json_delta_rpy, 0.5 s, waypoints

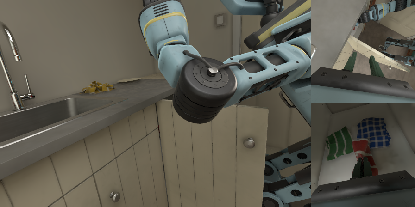R 686 -57 605, 72 -1 -69, -1 -100 0, 5. L 455 266 1019, 9 -46 -88, -98 -18 -1, 38. Base. Camera 188 819 1064, 52 -81 -26, -85 -51 -12

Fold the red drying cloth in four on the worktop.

{"right": {"position": {"x": -3.1, "y": -30.9, "z": -13.3}, "rotation": {"roll": 0.0, "pitch": 0.1, "yaw": 0.0}, "grip": 0.00}, "left": {"position": {"x": 0.0, "y": 0.1, "z": -0.3}, "rotation": {"roll": 0.0, "pitch": -0.1, "yaw": 0.0}}, "base": {"forward": -0.4, "left": 0.0, "turn_left": 0.0}}
